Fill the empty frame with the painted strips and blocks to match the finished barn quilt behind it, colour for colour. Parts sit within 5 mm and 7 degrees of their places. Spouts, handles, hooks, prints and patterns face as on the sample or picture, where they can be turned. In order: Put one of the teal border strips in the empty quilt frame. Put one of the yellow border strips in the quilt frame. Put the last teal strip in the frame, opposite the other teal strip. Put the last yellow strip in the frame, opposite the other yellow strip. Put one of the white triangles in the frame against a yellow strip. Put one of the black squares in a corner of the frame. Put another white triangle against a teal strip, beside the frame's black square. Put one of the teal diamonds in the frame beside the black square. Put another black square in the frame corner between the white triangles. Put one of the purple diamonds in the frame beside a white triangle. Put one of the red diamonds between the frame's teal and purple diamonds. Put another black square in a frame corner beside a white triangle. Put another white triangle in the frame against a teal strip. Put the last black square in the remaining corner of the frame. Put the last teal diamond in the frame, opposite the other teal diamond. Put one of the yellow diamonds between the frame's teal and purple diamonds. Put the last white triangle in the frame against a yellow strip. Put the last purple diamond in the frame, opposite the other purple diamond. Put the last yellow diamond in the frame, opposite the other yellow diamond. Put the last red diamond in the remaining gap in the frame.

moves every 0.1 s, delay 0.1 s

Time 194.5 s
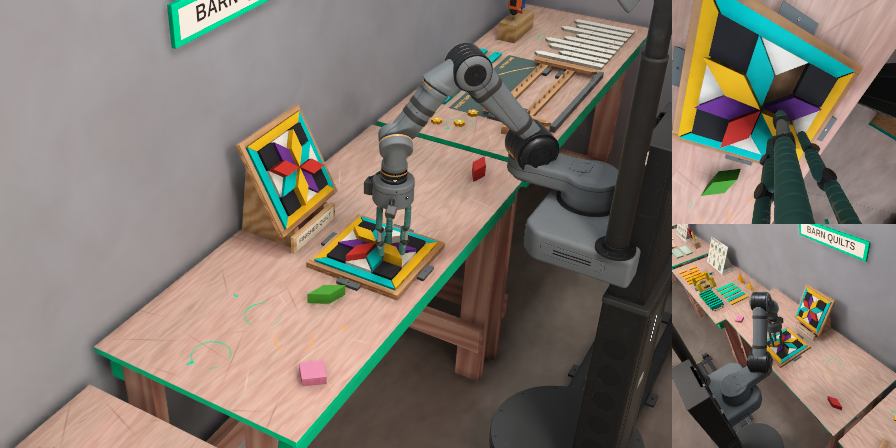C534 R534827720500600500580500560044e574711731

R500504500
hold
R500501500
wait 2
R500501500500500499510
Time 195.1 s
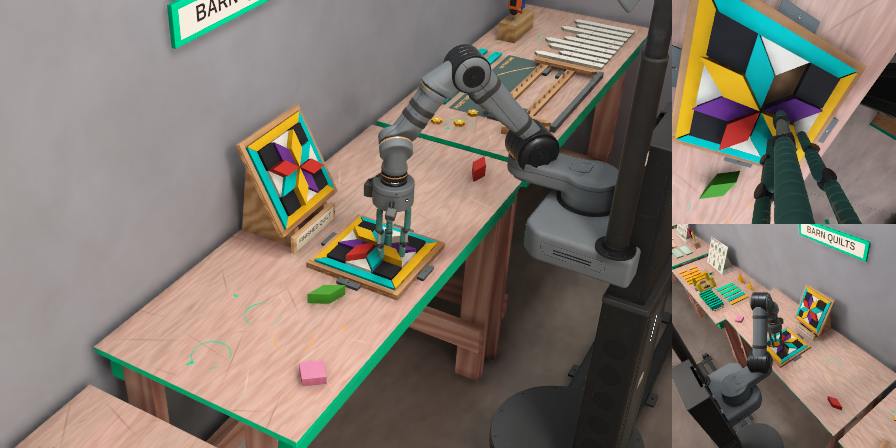C534 R534828720500600500580500560044e573712730

R500501500500500499509
hold
hold
hold
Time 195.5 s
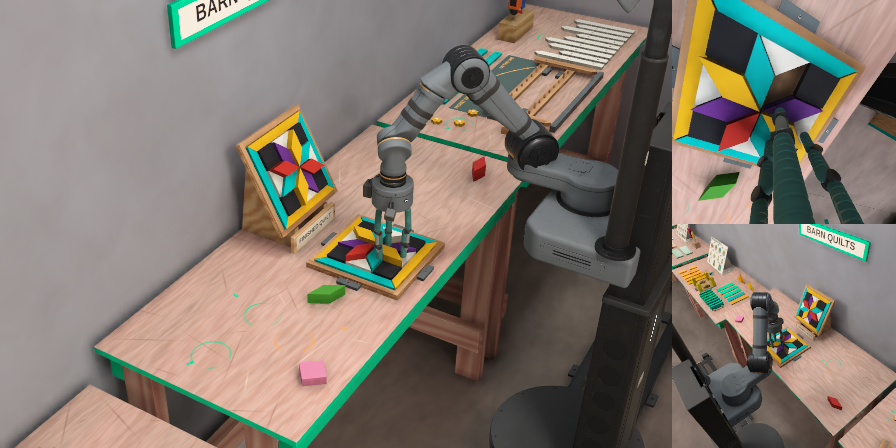C534 R534829720501600500580499560053e573712730

hold
R500495500
R500489502
R504484508
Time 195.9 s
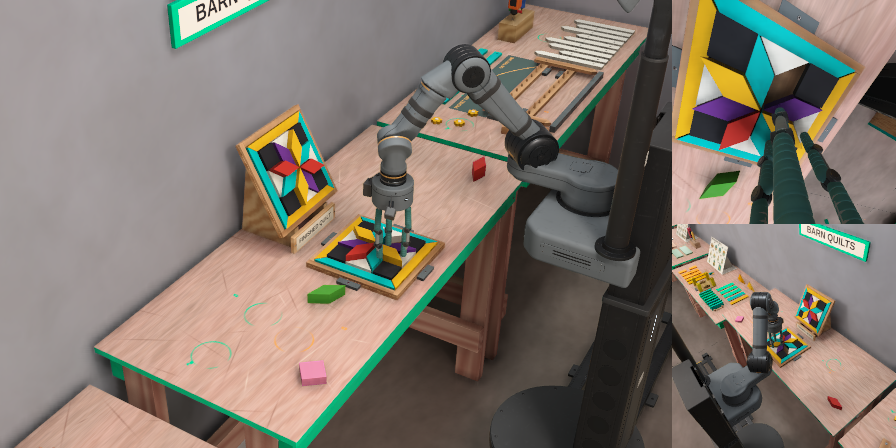C534 R534827720500600500580500560053e573712730

R509483516
R517487528
R522491537500500500504
R525496543
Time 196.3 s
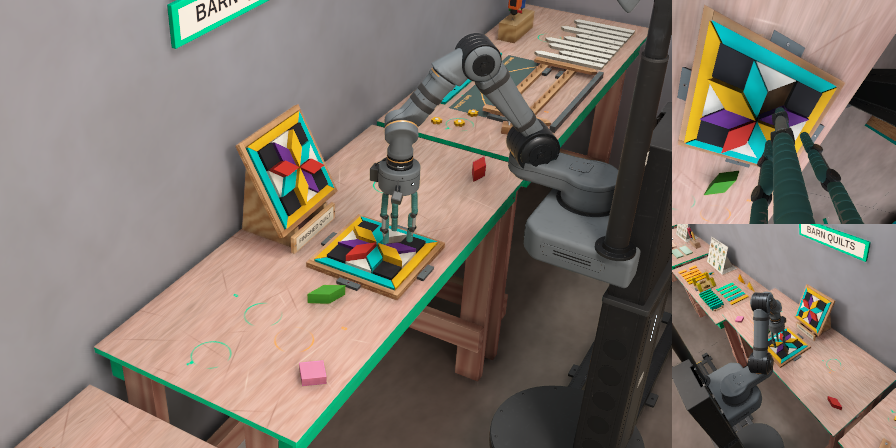C534 R539821729500600500580500560053e579707736

R527499545
R527500546
R527500546
R528500545
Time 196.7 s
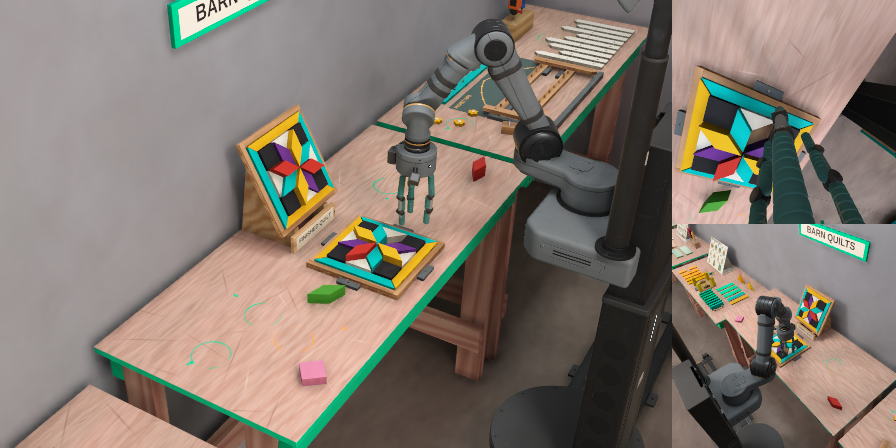C534 R551820748500600500580500560057e589703748

R528500545501501500500
R527500546
R527500546
R527500546
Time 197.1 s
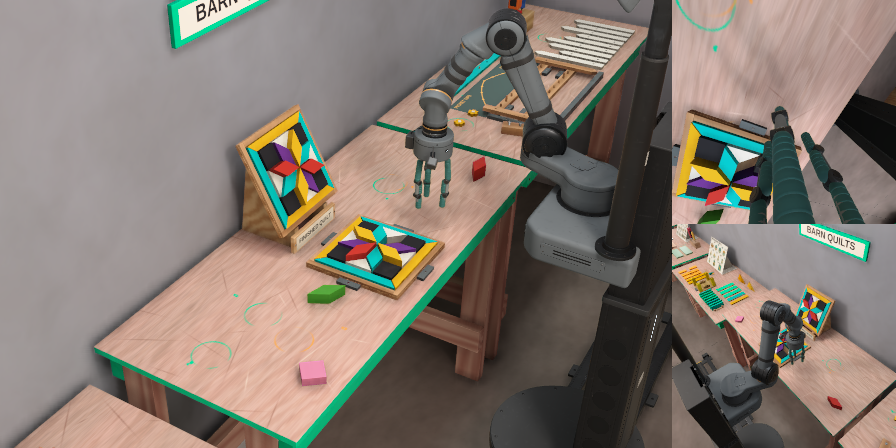C534 R563820768499600500581500559057e599701759

R527500546
R527500546
R527500545
R527500545
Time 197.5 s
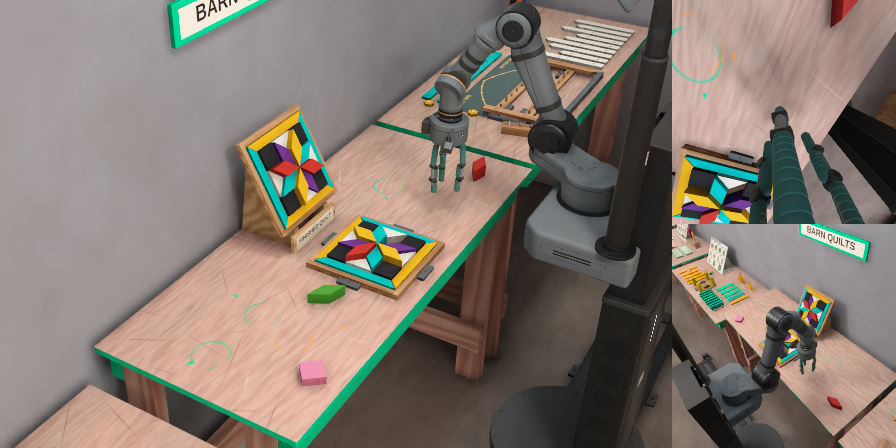C534 R574820788500600500581500559057e607701770

R527499546
R527500546
R527500546
R527500546e519507526
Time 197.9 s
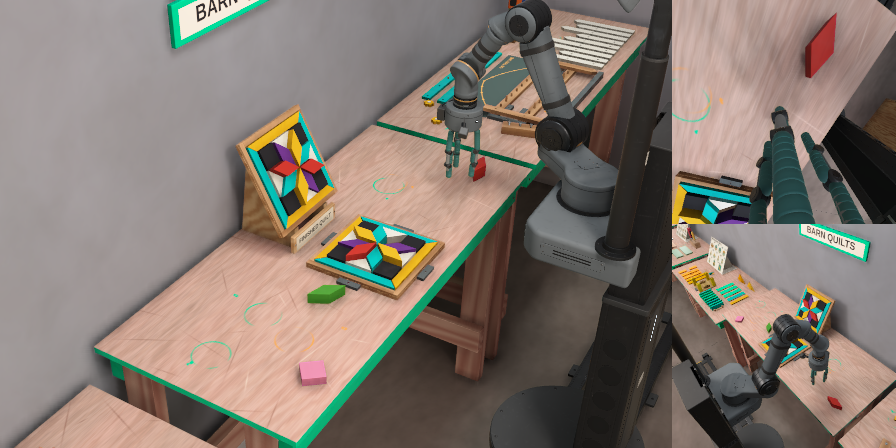C534 R586820807500600500581500559057e615702780

R527500545e519508526
R526502543
R524504540501501500500
R519507533
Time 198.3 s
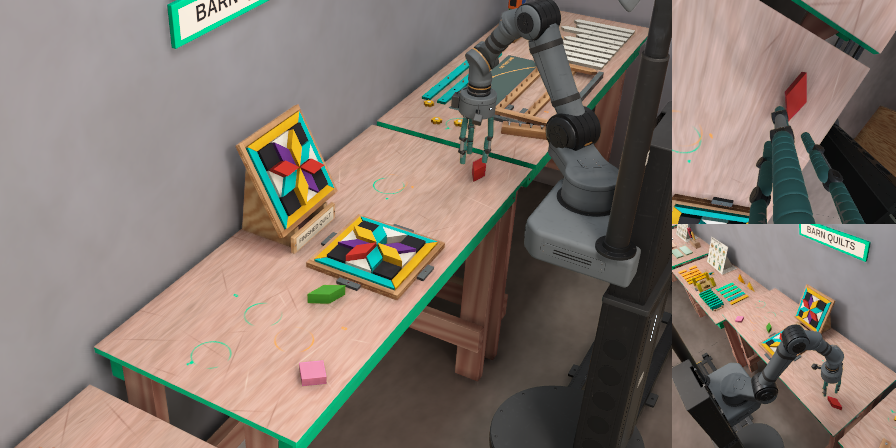C534 R598821826500600500581500559057e623706792

R514509525
R509509514
R504508506
R500505502
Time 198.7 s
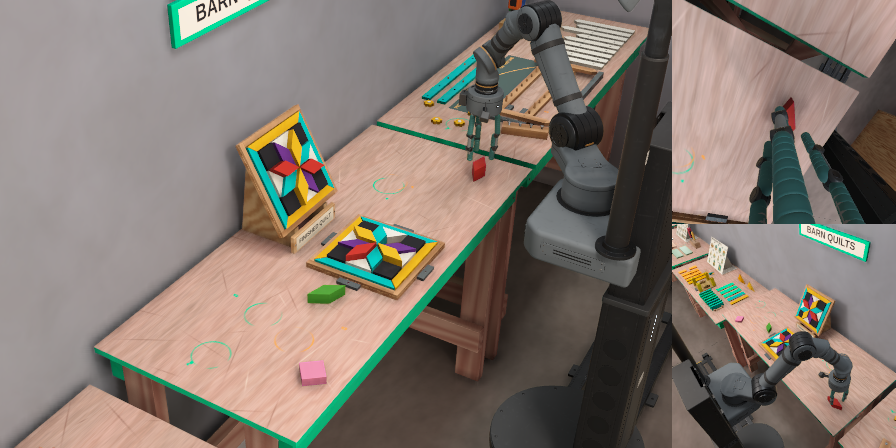C534 R603824836500600500581500559057e626710799

hold
hold
hold
R500504498
R501508496
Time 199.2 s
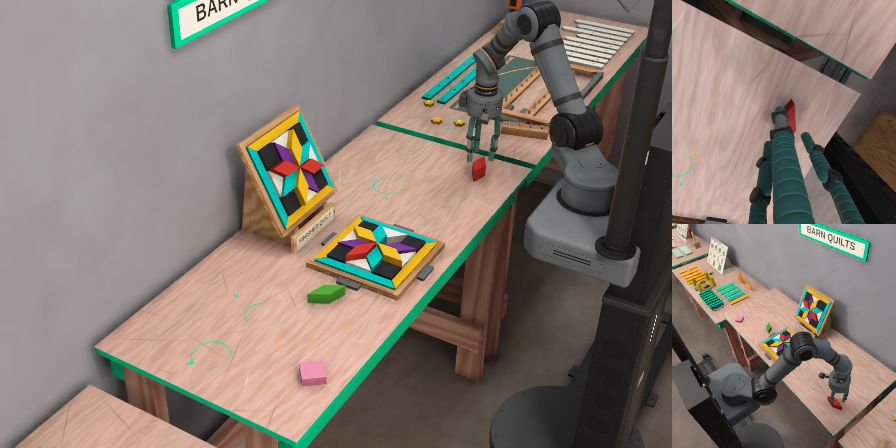C534 R603825836500600500581500558057e626710800

R501511497
R500512498500500500483
R500509499
R500504500
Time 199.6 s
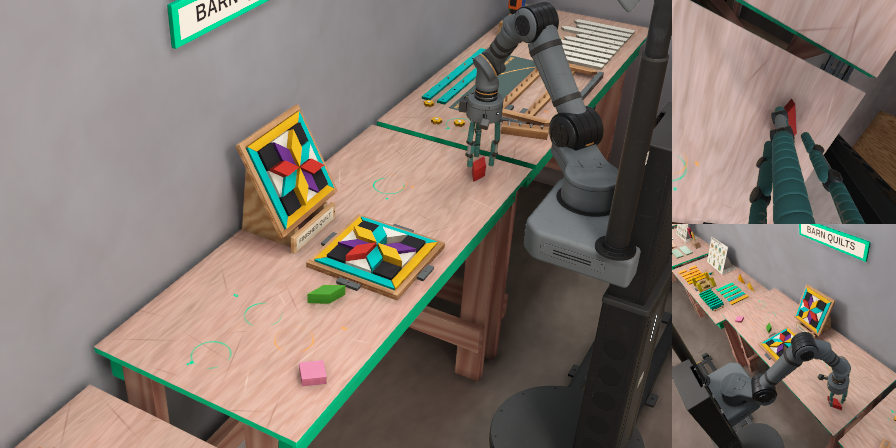C534 R603830835500600500581500558055e625712801

R500501500
hold
hold
R500494500500500500494
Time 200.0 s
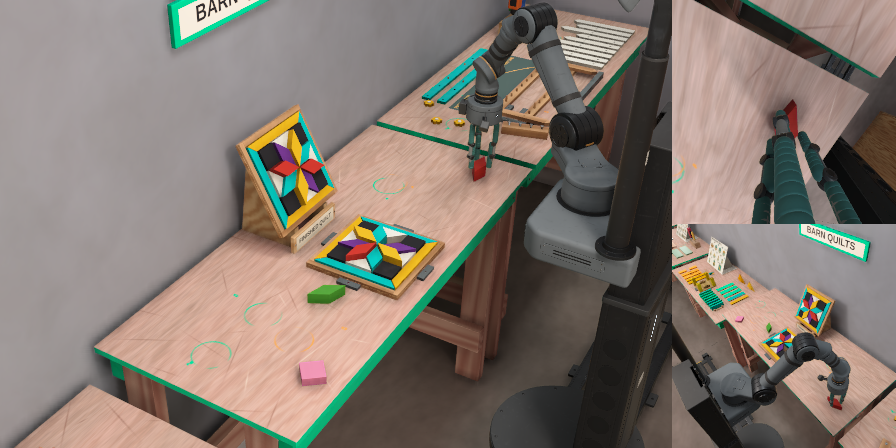C534 R603831835500600500581500559044e624712802

R500486500
R500475500
R499467499
R496468495499501499500
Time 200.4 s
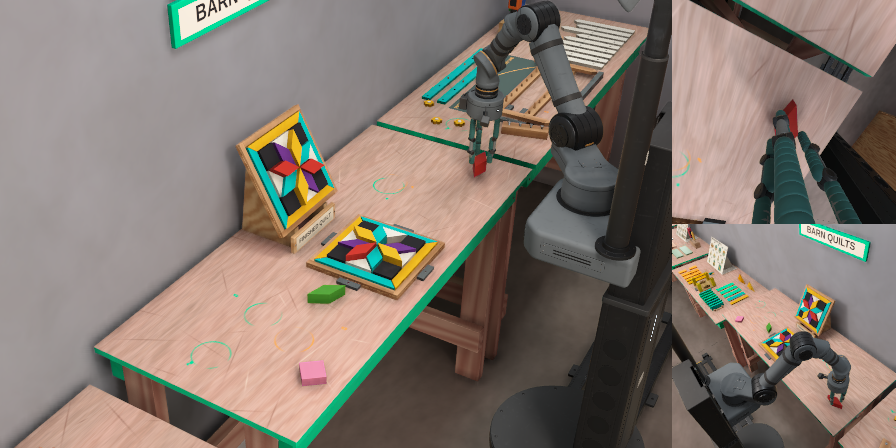C534 R603825835500600501581500559044e626709799

R492475488499502499500
R483483476500504500500
R475490465500505500500
R470495457499506500500
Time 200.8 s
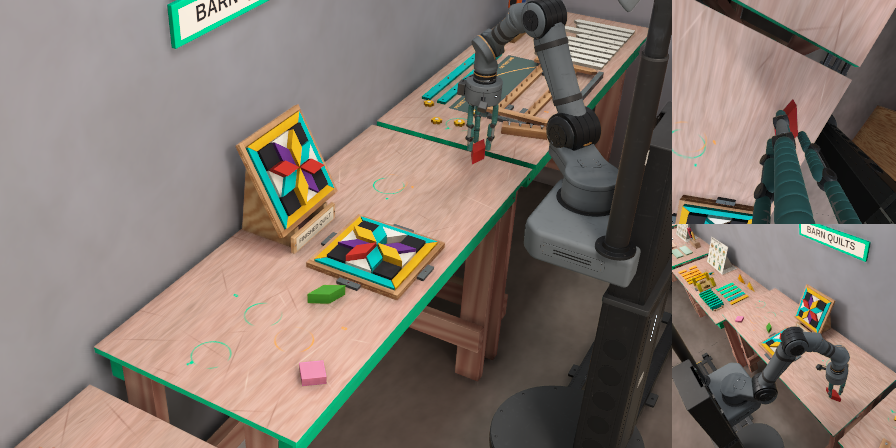C534 R599813829500600500583500556044e627704791

R468498454499507500500
R468500453499507500500
R468500453499507500500
R468500453499507500500
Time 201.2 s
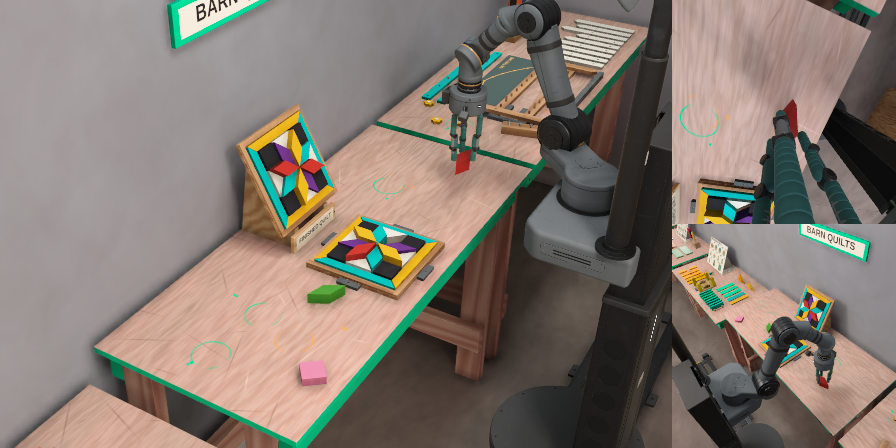C534 R586812810500600501588500547044e620701779

R467500453500507500500
R468500454500507500500
R468500454499507500500
R468500454499507500500e481502481
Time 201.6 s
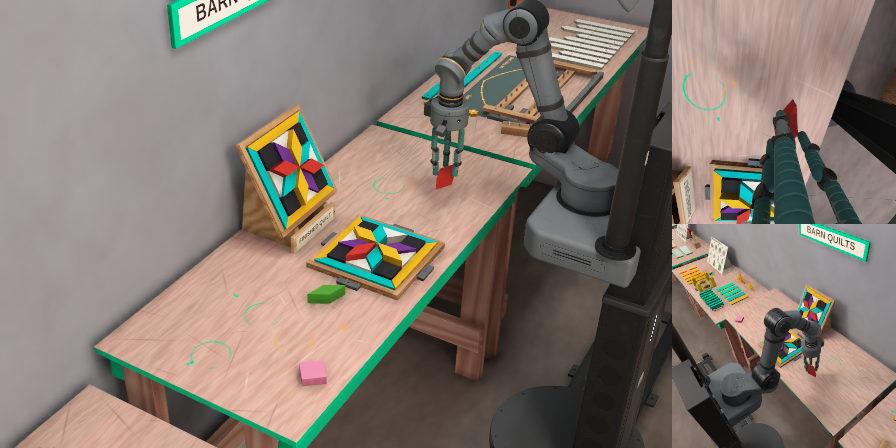C534 R572812790500600501593499538044e611699769

R468500454499507500500
R468500453499507501500
R467500453499507501500
R467500453500506501500
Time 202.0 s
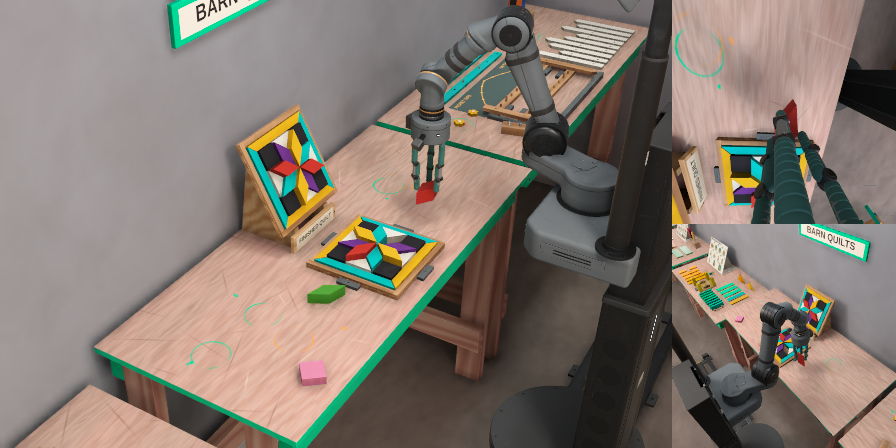C534 R558812770501600500596499528044e601700760

R468500454500506500500
R469502456500507500500
R471503459499507501500
R476506465499505501500
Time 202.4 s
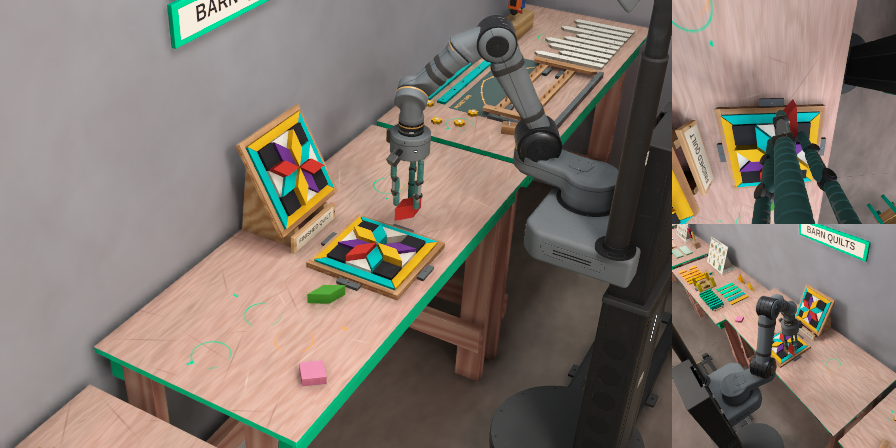C534 R544813750501600501598499518044e590702749

R482509473499504501500
R489510484
R494508493
R499505498
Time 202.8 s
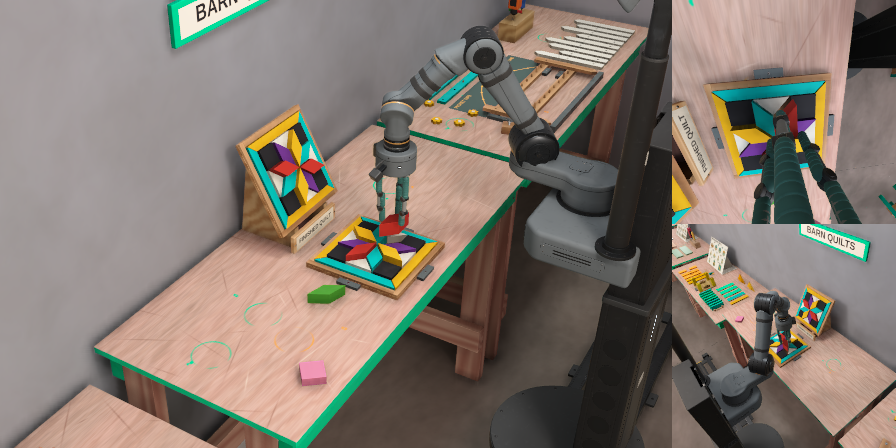C534 R536816738501600500599499512044e582705742

R500502500500500500500
hold
hold
hold
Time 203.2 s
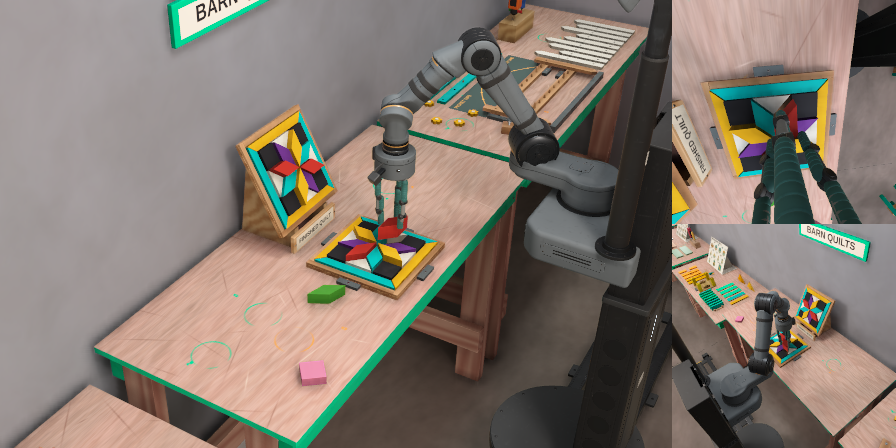C534 R536817738500600500599500512044e581706742

R500502500
R500504500
R500506500
R500506500
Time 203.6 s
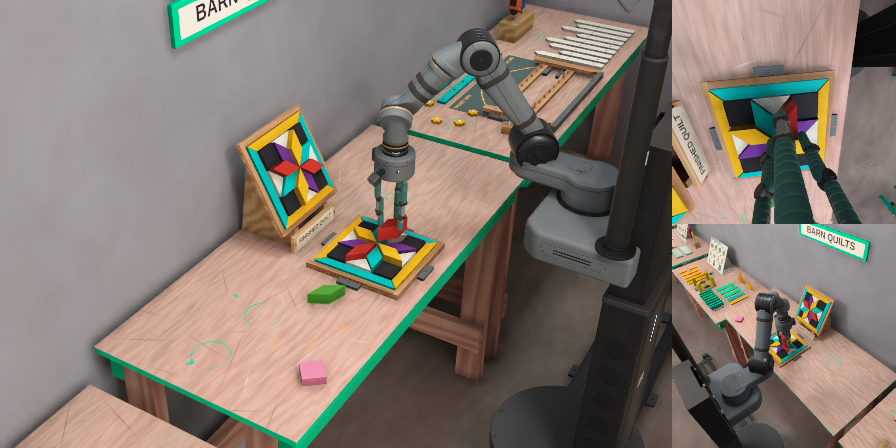C534 R536819738500600500599500512044e580706742

R500505500
R500505500
R501506500
R500506500
